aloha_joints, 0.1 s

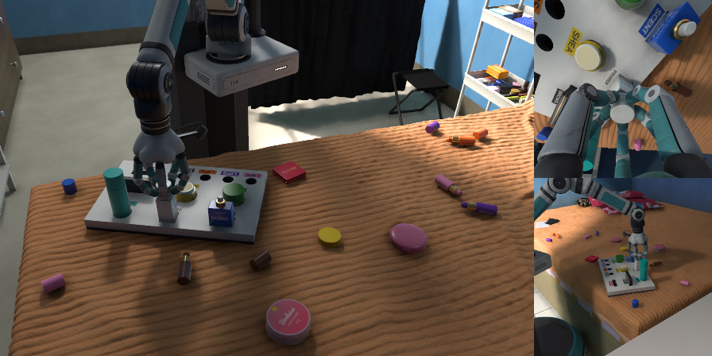R joints 47 38 83 0 57 15, 490 -458 761, 4 -3 -100, 46 -88 4, 27, tips 0 -22 145, 19 -7 144, 12 17 145, -13 18 145, -21 -7 145. Torso joints 464. Base. Camera 1283 -781 1398, -64 49 -59, 61 80 1
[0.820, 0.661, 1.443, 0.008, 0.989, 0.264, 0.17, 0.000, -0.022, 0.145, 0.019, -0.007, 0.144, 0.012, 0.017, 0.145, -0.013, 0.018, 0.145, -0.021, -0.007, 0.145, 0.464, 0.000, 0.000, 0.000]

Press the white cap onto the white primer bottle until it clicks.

[0.819, 0.677, 1.449, 0.009, 0.968, 0.263, 0.08, -0.001, 0.004, 0.128, -0.017, 0.004, 0.116, -0.014, -0.012, 0.116, 0.012, -0.011, 0.117, 0.019, 0.004, 0.111, 0.463, 0.000, 0.000, 0.000]
